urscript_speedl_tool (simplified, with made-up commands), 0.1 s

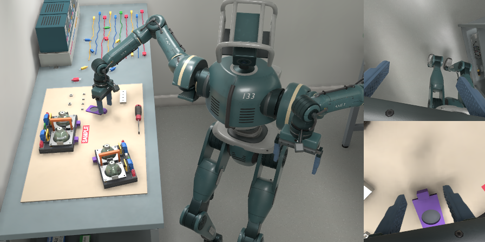R -356 1294 1771, 0 100 -1, -42 -1 -91, 60. L 339 1015 1091, 0 100 0, -88 0 48, 110. Base. Camera 1339, 0 61 79, 100 1 0

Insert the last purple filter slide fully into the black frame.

right: speedl(in_tool([-0.007, -0.008, 0.003, 0.00, 0.00, -0.05]), a=5)
right: rq_move(115)
left: speedl(in_tool([0.000, 0.000, 0.000, 0.00, 0.00, 0.00]), a=5)
left: rq_move(0)
set_base([0.000, 0.000, 0.00])
